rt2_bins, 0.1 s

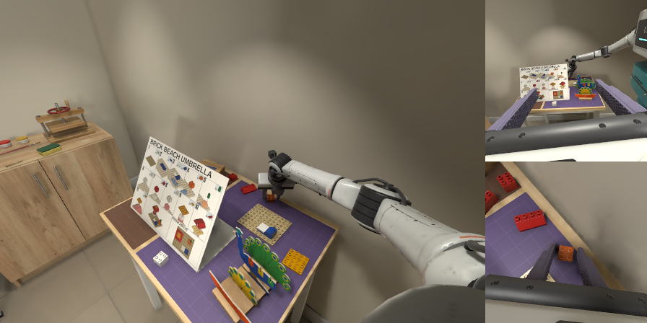R 613 -557 23, 37 -26 -89, -59 -81 0, 49. L 378 272 377, 28 -95 -16, -96 -29 4, 128. Base. Head -37 32. Camera 142 -54 619, 68 -51 -53, -60 -80 0

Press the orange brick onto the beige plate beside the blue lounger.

0 128 128 128 128 128 128 238 128 128 128 128 128 128 0 128 128 128 128 128
